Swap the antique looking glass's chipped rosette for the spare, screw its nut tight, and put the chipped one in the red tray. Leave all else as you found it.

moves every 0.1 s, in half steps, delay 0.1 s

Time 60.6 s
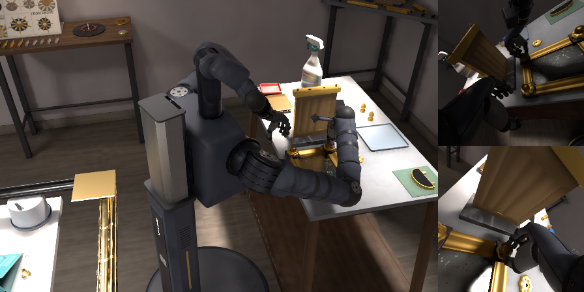C537 R607768616500600499520501598022t515529623i521567625m504565624r488562622l473564610e596745517 L552756610500600500417500444058t515490624i521416626m504417625r488416622l472414609e495703668

R499500501500602500500t501508498i500495499m500499500r500499500l500499500
R499500501500574500500t501514496i500492498m500496499r500497500l500497500
R499502501500536500500i500493498
Rt503512497l500498500
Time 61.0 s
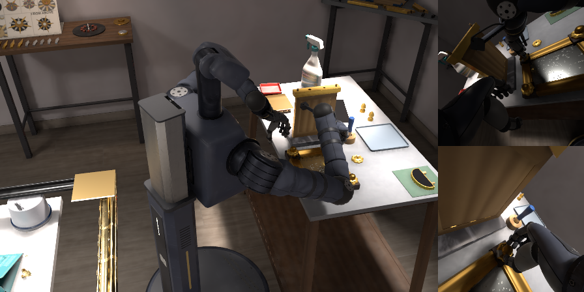C537 R606768616500600501578500563020t514530623i521565625m504565625r488562622l473564609e592748524 L552756610500600500417500444058t515490624i521416626m504417625r488416622l472414609e495703668

R501502501497496500500t504512497i499493498r500499500 L500500500
R501502501497460500500e516488476
R501502501497418500500
R503502500500396500500
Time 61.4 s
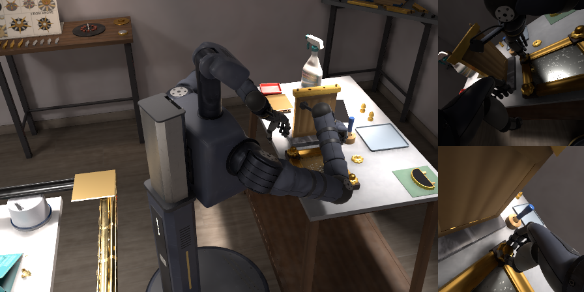C537 R606769616500600500573500568018t514531623i521564625m504563624r488561622l473562609e593747523 L552756610500600500417500444058t515490624i521416626m504417625r488416622l472414609e495703668

R501502501501394501500
R500500500501396501500e520470492
R500500500501398501500
R501500501501400501500
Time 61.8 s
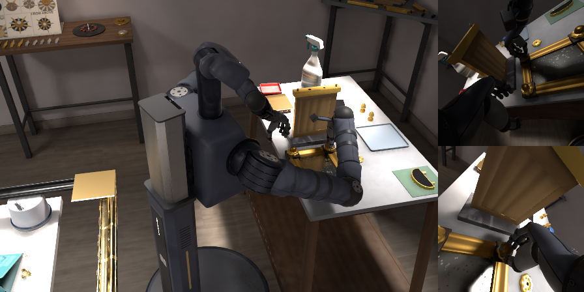C537 R607769616501600499503501600018t516531623i521565625m504563624r488560622l473562609e598742517 L552756610500600500417500444058t515490624i521416626m504417625r488416622l472414609e495703668

R500500503501400501500
R499502501500398500500
R499500501500398500500e483436593
R497500500500412500500t500511497i500492498
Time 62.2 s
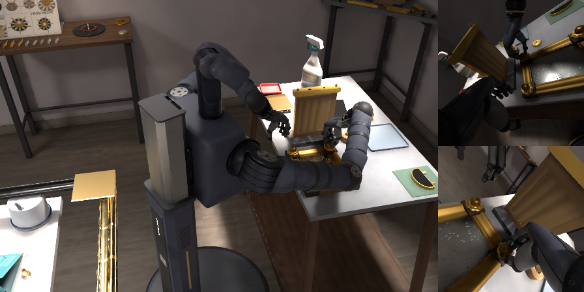C537 R607769616500600500433500574018t516531623i521565625m504563624r488560622l473562609e597735529 L552756610500600500417500444058t515490624i521416626m504417625r488416622l472414609e495703668

R497500500500452500500
hold
hold
hold
